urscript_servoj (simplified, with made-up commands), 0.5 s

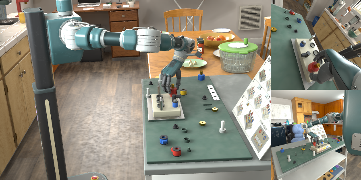R joints 91 45 -107 84 104 -109 -161, 476 -271 890, 0 1 -100, -94 -34 0, 42, tips 15 18 124, 24 75 125, 6 75 125, -10 40 66, -22 39 59. Torso joints 676. Base. Camera -216 -1800 1548, 29 88 -36, 94 -33 -5
servoj([1.5903, 0.7934, -1.8704, 1.4690, 1.8147, -1.8975, -2.8187])
rq_move(143)
set_thumb([0.015, 0.018, 0.124])
set_index([0.024, 0.075, 0.125])
set_middle([0.006, 0.075, 0.125])
set_ring([-0.010, 0.040, 0.066])
set_little([-0.022, 0.039, 0.059])
set_torso([0.676])
set_base([0.000, 0.000, 0.0000])

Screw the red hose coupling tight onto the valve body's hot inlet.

servoj([1.5908, 0.7924, -1.8723, 1.4688, 1.8107, -1.8985, -2.8194])
rq_move(167)
set_thumb([0.015, 0.023, 0.124])
set_index([0.024, 0.071, 0.125])
set_middle([0.006, 0.071, 0.125])
set_ring([-0.010, 0.040, 0.065])
set_little([-0.021, 0.040, 0.059])
set_base([0.000, 0.000, -0.0002])
